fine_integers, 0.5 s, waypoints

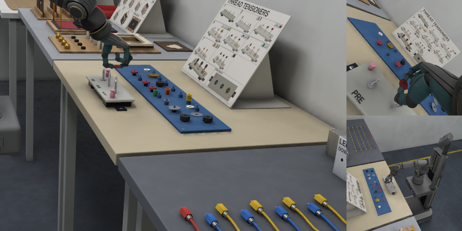R 454 25 71, 5 1 -100, 99 10 5, 10, tips 15 23 90, 15 54 91, 6 38 54. Base. Camera 35 -1536 470, 34 89 -31, 94 -33 8
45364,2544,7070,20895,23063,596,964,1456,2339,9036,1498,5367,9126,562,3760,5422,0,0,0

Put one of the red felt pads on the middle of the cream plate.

42777,1,6573,21050,22905,455,0,1493,2575,8889,1564,4952,8962,563,3762,5413,2,-11,-1
